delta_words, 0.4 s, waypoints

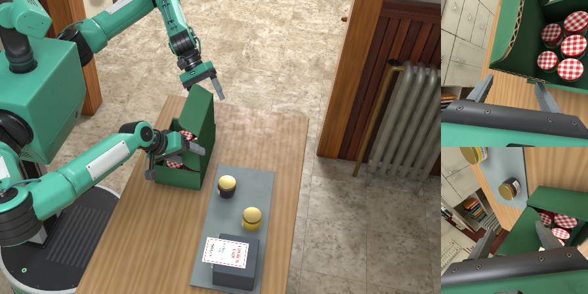R -63 1000 947, 64 69 34, -77 62 18, 79. L -5 1001 1195, 45 70 -55, -78 61 13, 79. Base. Camera 1172, 2 71 70, 100 -3 0

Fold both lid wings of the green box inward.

R right 3 down 4 away 24 tipaway 4 ccw 28 L left 6 down 5 near 23 tipnear 4 cw 28 tipleft 1 close 1 B500500500
